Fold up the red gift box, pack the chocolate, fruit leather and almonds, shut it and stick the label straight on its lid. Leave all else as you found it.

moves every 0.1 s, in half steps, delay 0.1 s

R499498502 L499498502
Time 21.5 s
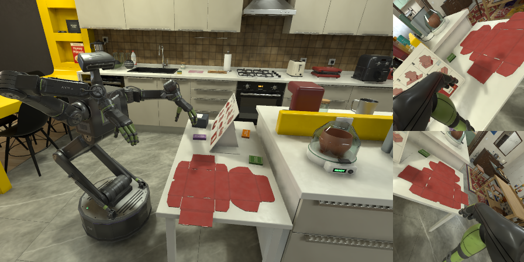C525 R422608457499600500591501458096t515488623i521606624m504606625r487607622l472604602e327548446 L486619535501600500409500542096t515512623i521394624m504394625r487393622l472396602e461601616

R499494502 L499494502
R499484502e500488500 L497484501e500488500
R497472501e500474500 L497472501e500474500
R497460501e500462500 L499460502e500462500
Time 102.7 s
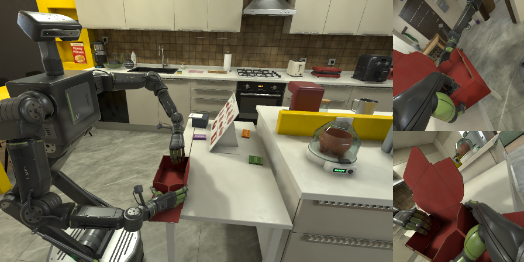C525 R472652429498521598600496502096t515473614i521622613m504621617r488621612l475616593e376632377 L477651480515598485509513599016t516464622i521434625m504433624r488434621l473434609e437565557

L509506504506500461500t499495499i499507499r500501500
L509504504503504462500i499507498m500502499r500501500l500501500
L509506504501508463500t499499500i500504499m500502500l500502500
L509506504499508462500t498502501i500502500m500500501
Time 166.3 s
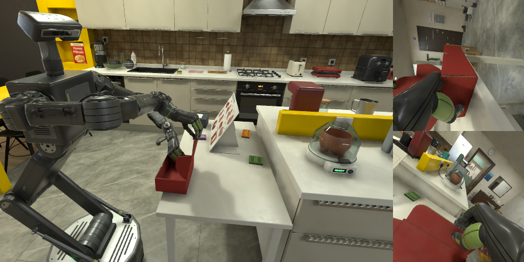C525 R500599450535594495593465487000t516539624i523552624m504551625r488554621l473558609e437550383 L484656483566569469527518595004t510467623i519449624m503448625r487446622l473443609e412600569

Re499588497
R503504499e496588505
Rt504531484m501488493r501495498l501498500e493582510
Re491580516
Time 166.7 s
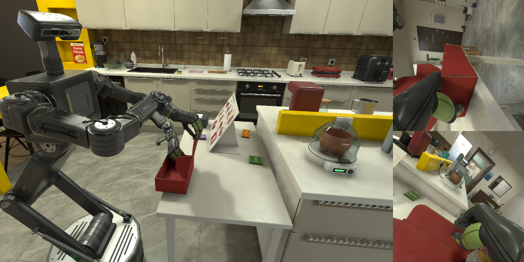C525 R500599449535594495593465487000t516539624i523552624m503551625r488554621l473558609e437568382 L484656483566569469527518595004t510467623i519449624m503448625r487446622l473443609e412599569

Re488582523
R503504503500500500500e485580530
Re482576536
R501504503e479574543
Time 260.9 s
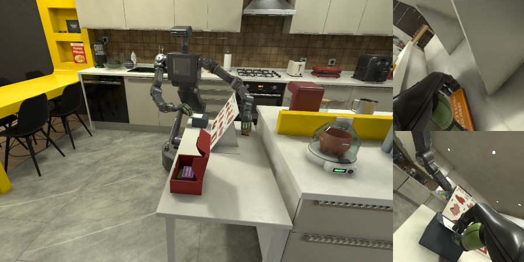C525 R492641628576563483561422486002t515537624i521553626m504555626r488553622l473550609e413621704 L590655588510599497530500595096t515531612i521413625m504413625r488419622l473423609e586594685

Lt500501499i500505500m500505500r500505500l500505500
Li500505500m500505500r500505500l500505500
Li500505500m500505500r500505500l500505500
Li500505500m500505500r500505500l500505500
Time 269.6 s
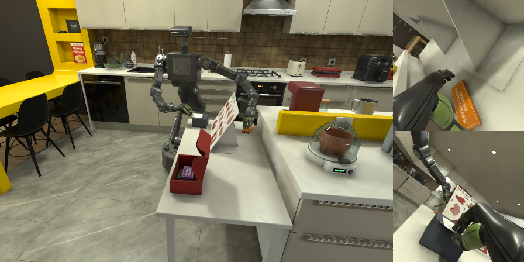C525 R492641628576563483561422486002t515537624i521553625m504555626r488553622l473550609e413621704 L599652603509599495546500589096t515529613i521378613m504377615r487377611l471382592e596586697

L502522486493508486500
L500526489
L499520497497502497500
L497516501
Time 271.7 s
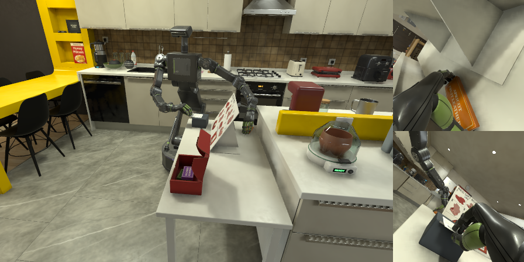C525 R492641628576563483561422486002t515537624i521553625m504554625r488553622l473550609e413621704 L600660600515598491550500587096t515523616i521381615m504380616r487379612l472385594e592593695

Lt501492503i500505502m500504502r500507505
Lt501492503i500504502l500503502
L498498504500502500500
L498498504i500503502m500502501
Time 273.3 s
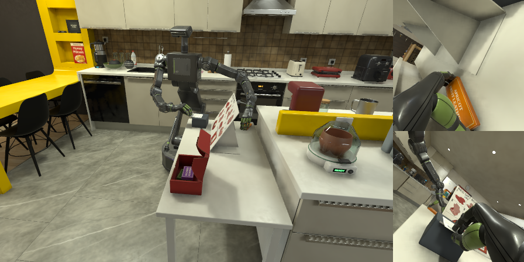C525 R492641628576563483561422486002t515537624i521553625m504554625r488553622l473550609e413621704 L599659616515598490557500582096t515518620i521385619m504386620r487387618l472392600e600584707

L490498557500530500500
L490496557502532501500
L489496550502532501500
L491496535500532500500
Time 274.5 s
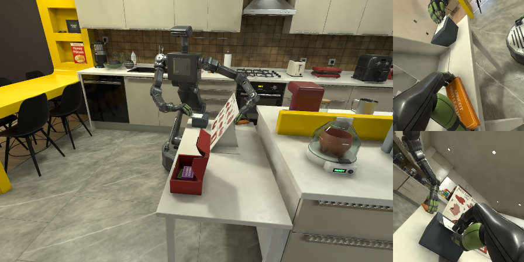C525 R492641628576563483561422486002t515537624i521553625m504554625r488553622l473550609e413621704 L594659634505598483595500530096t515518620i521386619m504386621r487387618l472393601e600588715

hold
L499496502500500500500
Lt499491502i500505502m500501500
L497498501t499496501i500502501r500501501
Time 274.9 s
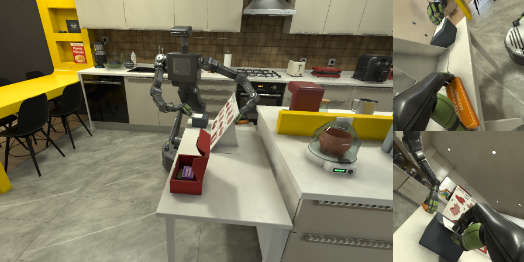C525 R492641628576563483561422486002t515537624i521553625m504554625r488553622l473550609e413621704 L594659634505598483596500529096t515517620i521386619m504386621r487387618l472393601e600588714

Lt500501500i500499500m500499500r500499500
Lt500504498i500498498m500498498r500498498l500497498
L498498504t500505497i500497497m500496497r500497497l500496497
Lt500510493i500493493m500492494r500492494l500488490
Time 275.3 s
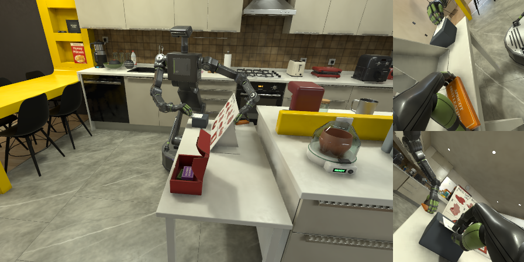C525 R492641628576563483561422486002t515537624i521553625m504554625r488553622l473550609e413621704 L594660634505598483596500529096t515520619i521383618m504384620r487385617l472392600e599588714

Lt501508495i500495496m500494496r500492495l499490491
Lt500504497
L499498502l499497497
hold
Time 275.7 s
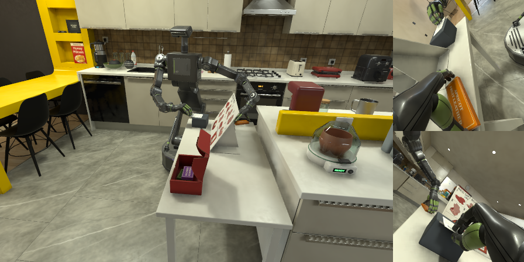C525 R492641628576563483561422486002t515537624i521553625m504554625r488553622l473550609e413621704 L594660634505598483596500529096t516528614i521378613m504378615r487377611l472383593e599588714

hold
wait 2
L499490502
L497478501t500499501i500501501m500502502r500503502l500503503
L497466501500496500500t500491506i500511508m500512508r500513508l500512510
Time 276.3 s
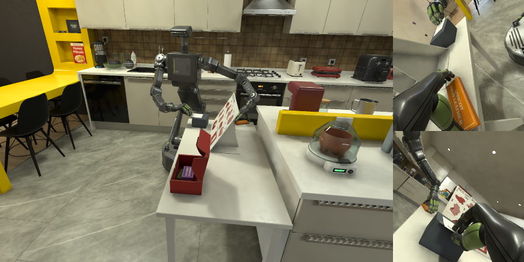C525 R492641628576563483561422486002t515537624i521553625m504554625r488553622l473550609e413621704 L594658634505598483596500529096t515528614i521378613m504378615r487377612l472383592e600587714

L499458502502490501500t500488507m500512508r500513508l500512509
L501458503501480503500i500512508m500512507r500512507
L499464502501470503500i500506503m500505503r500504503l500504502
L499470502503464503500t500496502i500506503m500504502r500503502l500501501
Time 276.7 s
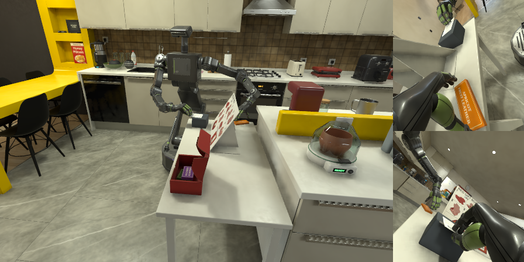C525 R492641628576563483561422486002t515537624i521553625m504554625r488553622l473550609e413621704 L594651634506599484592501539096t515517620i521389622m504391624r487391621l472395601e601585718

L498470499503462503500t500497502m500501500
L498478499503460503500t500500499i500503501m500503500e498506530
L497486501503462503500t500499500i501500500m500501500e492522529
L498492499502462505500t500499501i500499500e491522525
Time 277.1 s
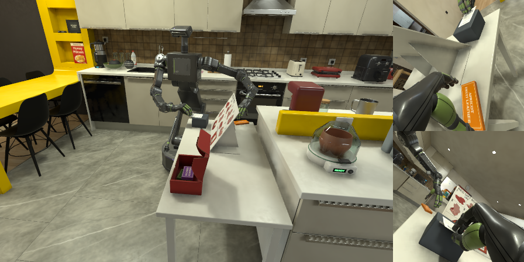C525 R492641628576563483561422487002t515537624i521553625m504554625r488553622l473550609e413621704 L594646634507599489577502564096t515514622i521396625m504394625r487393622l472395602e601584724

L499492497500462504500t500497502e492520523
L500494500501462503500e490522522
L500494500503462503500t500499501
L498492499503462503500e491518516
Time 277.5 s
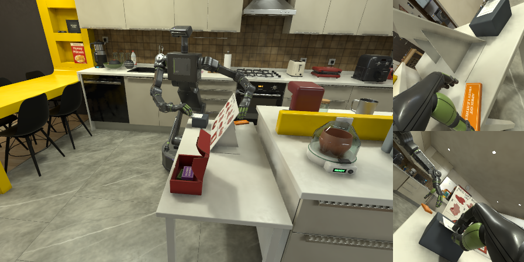C525 R492641628576563483561422486002t515537624i521553625m503554625r488553622l473550609e413621704 L595645633506599492553504585096t515512623i521396625m504394625r487393622l472395602e599589731

L497492501503462503500e487528514
L498492499502462505500e488524512
L498494499502464505500e485528509
L498494499503464503500e478542506
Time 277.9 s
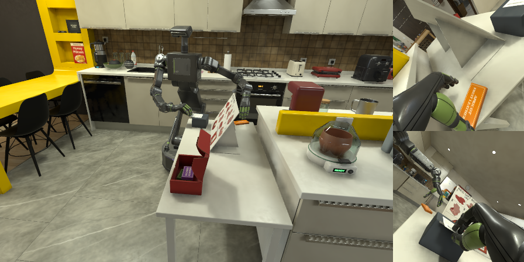C525 R492641628576563483561422486002t515537624i521553625m503554625r488553622l473550609e413621704 L595644633505600495530503595096t515512623i521396625m504394625r487393622l472395602e597593733

L498494499503462503500e470556500
L499492497501464503500e440594487
L497492497501466503500e408624466
L495494496503464503500e391620444
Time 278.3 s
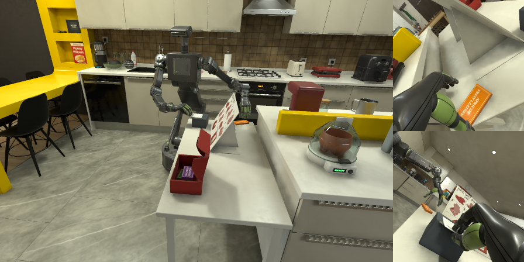C525 R492641628576563483561422486002t515537624i521553625m503554625r488553622l473550609e413621704 L595643633503600497503503600096t515512623i521396625m504394625r487393622l472395602e589607733

L496494498503464503500e392594433
L496494498504468502500e404566434
L498494499504472502500
L500496500502482501500
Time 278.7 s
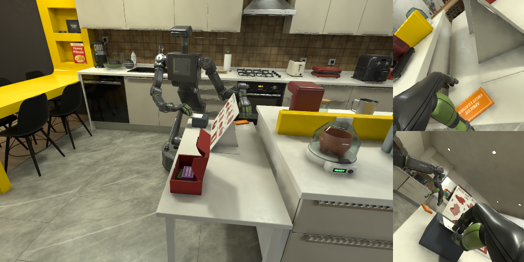C525 R492641628576563483561422487002t515537624i521553625m503554625r488553622l473550609e413621704 L594642632501600499477501597096t515512623i521396625m504394625r487393622l472395602e567628720

L499496502500492500500
hold
hold
hold
hold
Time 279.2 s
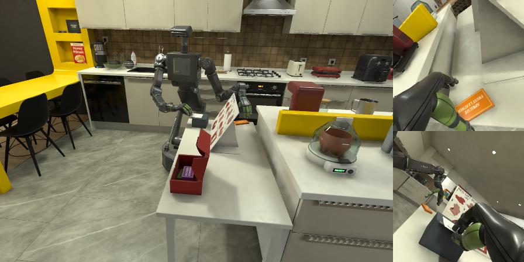C525 R492641628576563483561422486002t515537624i521553625m504554625r488553622l473550609e413621704 L595642633500600500471500596096t515512623i521396625m504394625r487393622l472395602e561631716

Rt499505498i499496498m501498499
hold
hold
hold
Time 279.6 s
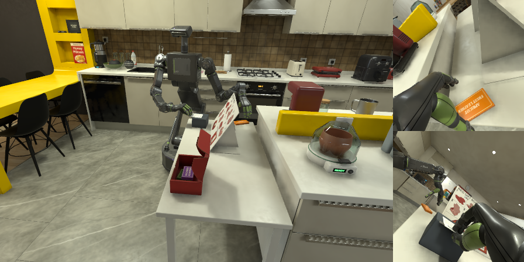C525 R492641628576563483561422486002t515537624i520553625m504554625r488553622l473550609e413621704 L595642633500600500471500596096t515512623i521396625m504394625r487393622l472395602e561631716

Lm500499500
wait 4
L497504501t500495501i500505500m500506500r500506500l500504502
L495510502t500489501i500510500m500513500r500512500l501509505e490506498
L495514502t500492501i500508500e487508501
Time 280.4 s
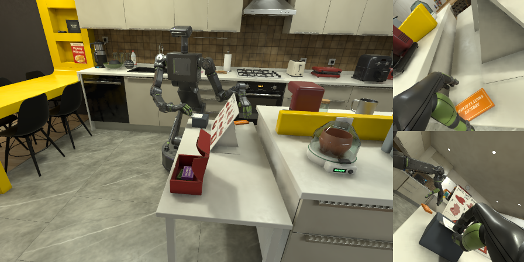C525 R492641628576563483561422486002t515537624i520553625m504554625r488553622l473550609e413621704 L594643633500600500471500596095t515509624i521400626m504397625r487397622l472398604e561631716

L495516502t500494500i500500499m500505500r500504500
L495520502i500497499r500502500
L492520503t500493501i500502500m500502500
L492520503t500499500i500503500m500501500
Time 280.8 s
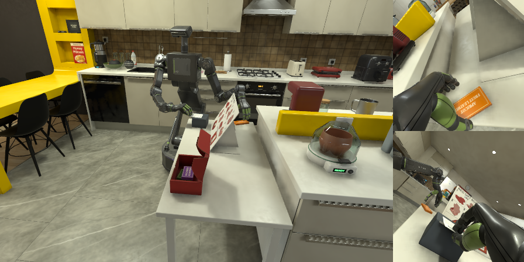C525 R492641628576563483561422486002t515537624i520553625m504555625r488553622l473550609e413621704 L594647633500600500471500596081t515500624i521404625m504406625r487405622l473404607e558632717

L492522503
L495532502
L497540503
L499534502
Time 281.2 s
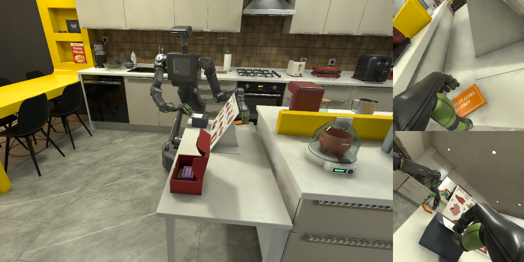C525 R492641628576563483561422486002t515537624i520553625m504555625r488553622l473550609e413621704 L592654633500600500471500596078t515500624i521406625m504407625r487406622l473405607e556633718

L499522502500498500500
hold
hold
L499500502
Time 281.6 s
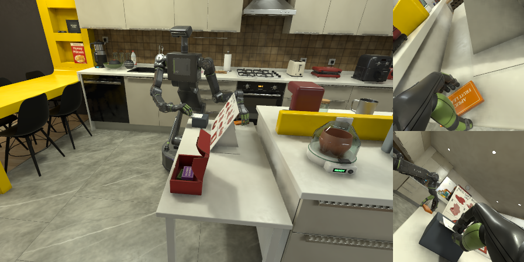C525 R492641628576563483561422486002t515537623i520553625m504555625r488553622l473550609e413621704 L593658633500600500470500595078t515500624i521406625m504407625r487406622l473405607e553634720

Lm500499500
R499498502 Lt500495500i500504500m500505500r500505500l500503501
R499490502
R499480502e486494496 L499498502t500495500i500504500m500505500r500505500
R495464502e472490494 Lt500495500i500504500m500505501r500505500l500509502
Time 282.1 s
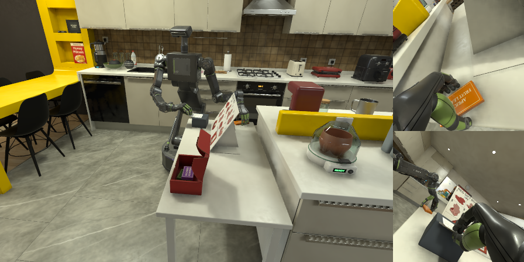C525 R492640628576563483561422486000t514538623i520553625m504554625r488553622l473550609e413621704 L593658633500600500470500595071t515496624i521410625m504409625r487410622l473407608e553634720

R490448502t501503499e466488494 Lt500495500i500505500m500505501r500505500
R485430504e461486494 Lt500495500i500505500m500505500r500505500l500507501
R481422505498504499500t501502500m500498499 Lt500496500i500505500m500505500r500505500l500504500
R461442509498514499500 Lt500496500i500505500m500505500r500505500l500503500
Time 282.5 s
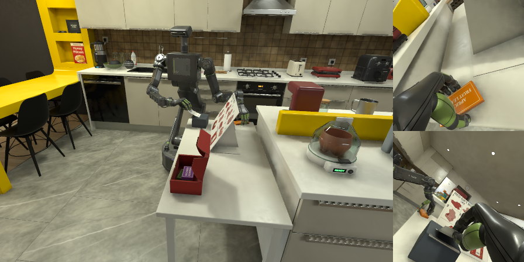C525 R490628628576563483561422486000t514539623i520551624m504553625r488553622l473550609e406619703 L592658633500600500470500595060t515490624i521416625m504414625r487416622l473417610e553634720

R442468514498526499500i501498500 Lt500496500i500505500m500505500r500505500l500503500
R431486518499534497500 Lt500496500i500505500m500505500r500505500l500503500
R426492520499538497500t501503499l500499500 Lt499501500i501500500m500505500r500501500l500503500
R425494517498540499500 Lm500505500l500503500
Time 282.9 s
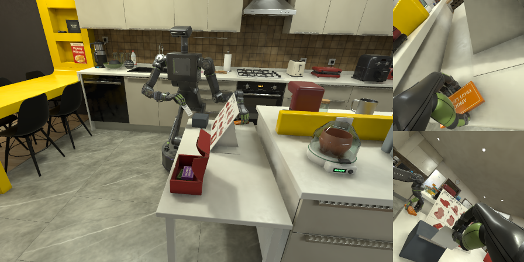C525 R477622630571562467557422475000t515539623i521551625m504552624r488553622l473550609e393621711 L592658633500600500470500595053t516488624i521420626m504419625r487421622l473421609e553634720

R427494516498538499500 Li500499500m499505500r500499500l500503500
R429496517498536499500i499497499m500498499 Lt500497500i500502500m499500500r500501500l500501500
R431496518498536499500e446488555 Lt501491500i500504500
R438494517496532498500e472502555 L500492500t501486499i500506500m500501500r500502500
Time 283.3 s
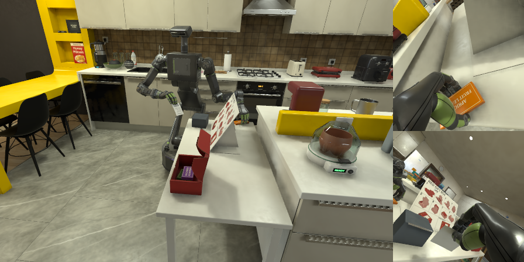C525 R459621633557562446546421459000t515539623i521551625m504552624r488553622l473550609e376620728 L592658633500600500470500595052t515488625i521420626m504421625r487421622l473423610e554634719

R448494514496528498500e510530563 L500486500t501486498i500506499m501503499
R446494514498530499500e542550573 L500476500500504500500t500487498i500508499m501506499r500503499l500501500
R436496516501534498500i500498499 L499456502500514500500i500509499l500502500
R422498523500538500500 L499440502498524499500
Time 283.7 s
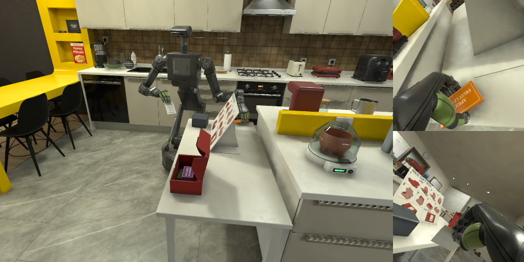C525 R449620635546560435536420452000t515539623i521551625m504552624r488553622l473550609e379626739 L593655633500600500473500596050t516486624i521421625m504421625r487422622l473424609e555634719

R409500532498538499500 L498432504498532499500t500486498
R402502540498538499500 L496436509500536500500
R402500545498538499500 L495442517500536500500
R402502545500538500500 L495450522500536500500
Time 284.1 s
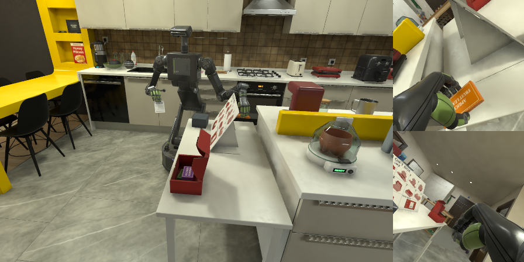C525 R426620643524559423518419444000t515539623i521551625m504552624r488553622l473550609e392634763 L592640635500600500500500600050t515486624i521421625m504421625r487424621l473425610e565629718

R403502543500538500500 L495454522500536500500
R403500543497538501500 L496456520500536500500
R401500542497540501500 L495464517500530500500
R402502540498540499500 L496472514502520501500
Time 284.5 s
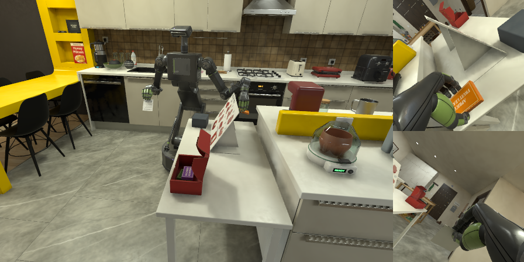C525 R404620652501558419502419442000t515539623i521551625m504552624r488553622l473550609e404634777 L591632639501600500525500597050t515486624i521421625m504421625r487424621l473425610e572624718

R402502540498538499500m500498499 L498484505502510501500
R407502538498536499500
R422500529500530500500e556506501
R443500521500522500500e545506491
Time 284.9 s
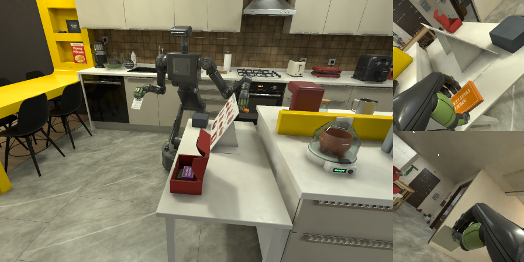C525 R384620660481557420487418444000t515539623i521551625m504552624r488553622l473550609e415635781 L591630640500600500530500596050t515486624i521421625m504421625r487424621l473425610e574623717

R470500509500512500500e525504493
Re510502498
hold
R498500499
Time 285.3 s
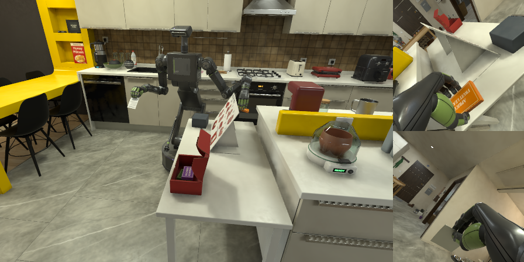C525 R380620661477557422484418445000t515539623i521551625m504552624r488553622l473550609e418635780 L591630640500600500529500596050t515486624i521421625m504421625r487424621l473425610e573623717

hold
hold
R499500497 L497500497
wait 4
B501498502
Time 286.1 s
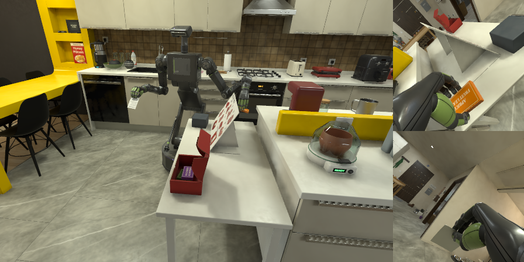C525 R380620661477557422484418445000t515539623i521551625m504552624r488553622l473550609e418635780 L591630640500600500529500596050t515486624i521421625m504421625r487424621l473425610e573623717

B503495504
B506492507
B508489510
B511486513
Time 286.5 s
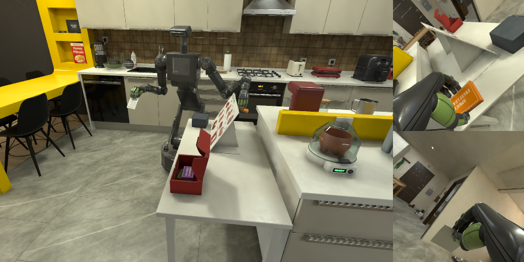C525 R378620658478557421485418445000t515539623i521551625m504552624r488553622l473550609e414635777 L590630641500600500528500596050t515486624i521421625m504421625r487424621l473425610e570623718

B513483515
B514480517
B516478520
B519475523
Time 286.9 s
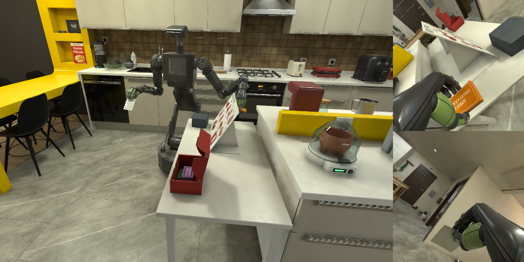C525 R374620651481557420487418444000t515539623i521551625m504552624r488553622l473550609e406635773 L586630643500600500523500597050t515486624i521421625m504421625r487424621l473425610e565623719

B521472526
B523470528
B525468530
B527465532
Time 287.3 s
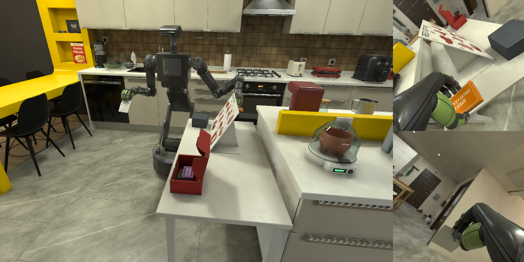C525 R368620638488557419492418443000t515539623i521551625m504552624r488553622l473550609e391635762 L580630646500600500516500599050t515486624i521421625m504421625r487424621l473425610e553623720

B528462534
Lt501487499i499508499r500501500 B530460537
R496502498 B532458539
B534456540
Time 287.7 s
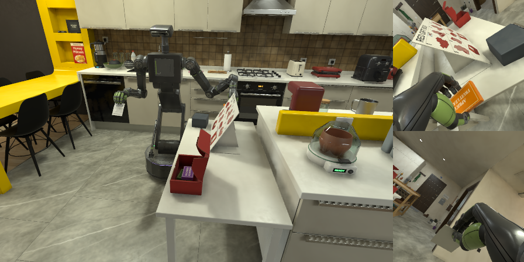C525 R361620619497557418498418443000t515539623i521551625m504552624r488553622l473550609e371635746 L571630650500600500505500600050t515486624i521421625m504421625r487425621l473425610e537623721

B536454542
L499498497 B537453544
B538451546
B540449547
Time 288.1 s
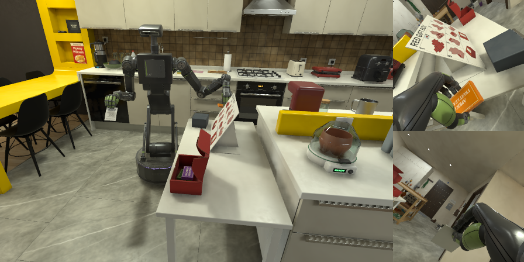C525 R355620595507557418505418443000t515539623i521551625m504552624r488553622l473550609e349635723 L559630653500600500492500600050t515486624i521421625m504421625r487425621l473425610e517623719

B541447549
B542446550
B543445551
B545444552
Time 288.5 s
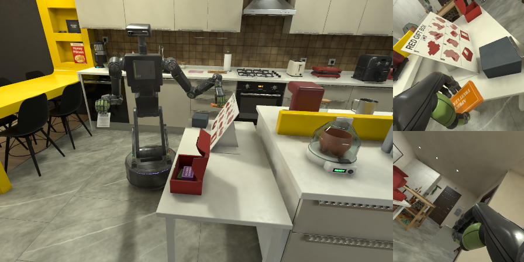C525 R352620568519557420514418444000t515539623i521551625m504552624r488553622l473550609e328635693 L545630655500600500477500597050t515486624i521421625m504421625r487425621l473425610e494623714

B545443554
B546442554
B547442555
B547441555
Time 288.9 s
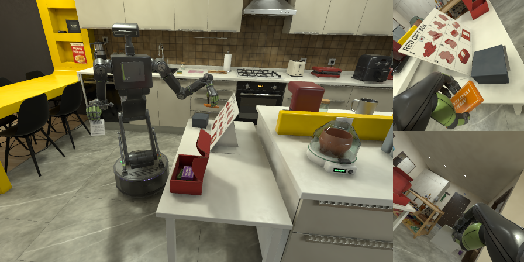C525 R355620533534557425524418448000t515539623i521551625m504552624r488553622l473550609e306635648 L529630655500600500460500592050t515486624i521421625m504421625r487425621l473425610e465623702

B547441556
B547440556
B548440556
B548440556
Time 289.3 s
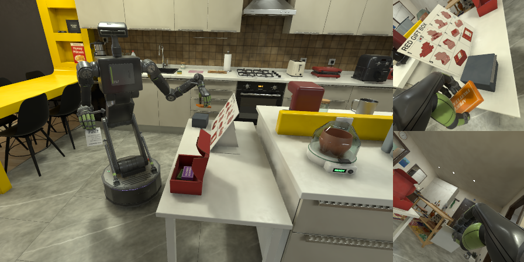C525 R361620507544557431531418452000t515539623i521551625m504552624r488553622l473550609e297635618 L515630653500600500447500585050t515486624i521421625m504421625r487425621l473425610e448623691

B548440556
B547440556
B547440555
B547441555
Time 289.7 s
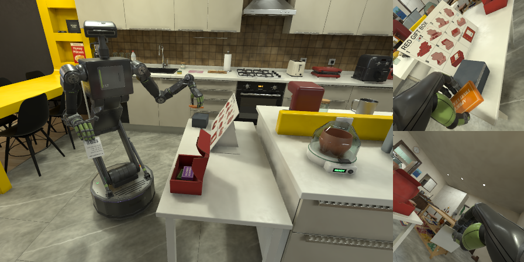C525 R373620477555557440539418458000t515539623i521551625m504552624r488553622l473550609e292635576 L501630647500600500433500574050t515486624i521421625m504421625r487425621l473425610e428623674

B546442554
B545443554
B544444553
B544445552
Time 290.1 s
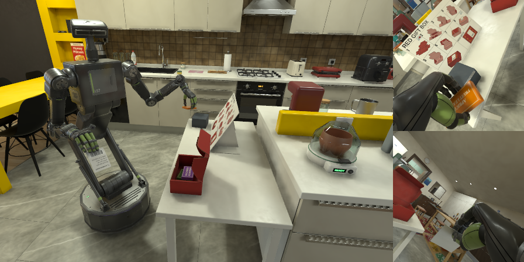C525 R390620451564557449545418465000t515539623i521551625m504552624r488553622l473550609e293635535 L487630639500600500422500562050t515486624i521421625m504421625r487425621l473425610e411623654

B543446550
B542447549
B540448548
B539450546
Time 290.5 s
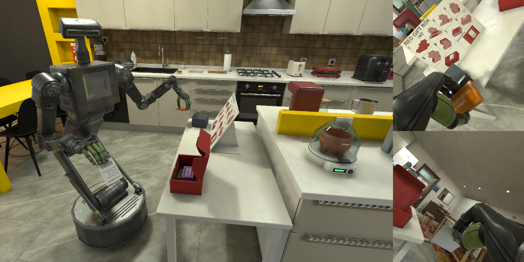C525 R409620430571557460550418472000t515539623i521551625m504552624r488553622l473550609e300635498 L477630631500600500413500550050t515486624i521421625m504421625r487425621l473425610e399623633

B537451545
B536453543
B535455541
B533458539
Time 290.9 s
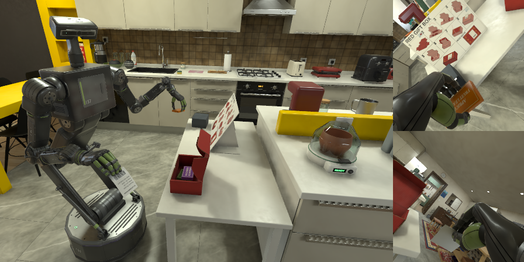C525 R430620411577557471554418480000t515539623i521551625m504552624r488553622l473550609e315635458 L467630620500600500407500537050t515486624i521421625m504421625r487425621l473425610e389623609

B531460538
B529462536
B528464533
B526466531
